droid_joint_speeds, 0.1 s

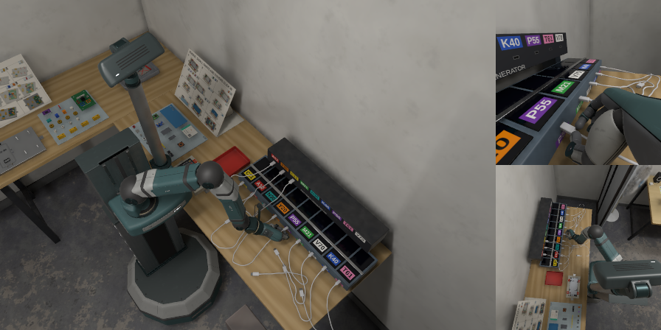R joints -45 59 111 -45 57, 449 445 28, -4 68 -73, 100 5 0, 0, tips 17 35 107, 18 56 109, 7 43 69. Torso joints 711. Base. Camera 997 -147 1703, -46 34 -82, 63 77 -3

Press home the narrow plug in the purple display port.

[0.00, 0.00, -0.01, 0.01, 0.00, 1.00, 0.000, 0.000, 0.000, 0.000, 0.000, 0.000, 0.000, 0.000, -0.018, 0.000, 0.000, 0.000, 0.00]
